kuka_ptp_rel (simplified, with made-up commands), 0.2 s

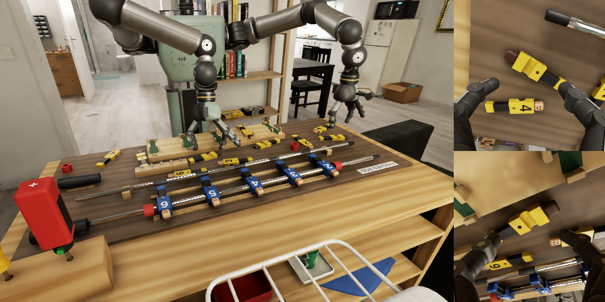R joints 110 14 -117 103 -69 -1 107, 547 -64 58, 25 -8 -96, 34 94 1, 69, tips 0 -44 145, 23 103 129, 0 43 146, -23 100 131. L joints 118 47 -135 77 -71 23 -143, 589 448 85, 0 0 -100, 19 -98 0, 71, tips 0 45 145, 23 -103 129, 0 -44 146, -23 -102 129. Torso joints 672. Base. Camera 1250 -247 424, -83 29 -47, 34 94 -2

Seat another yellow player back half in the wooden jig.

R: PTP_REL {A1 -1.80, A2 -0.31, A3 -0.83, A4 -0.63, A5 0.85, A6 -1.65, A7 -0.23}
R: GRIP(69.6)
L: PTP_REL {A1 0.00, A2 0.01, A3 0.01, A4 0.06, A5 0.01, A6 -0.04, A7 0.05}
L: GRIP(70.8)
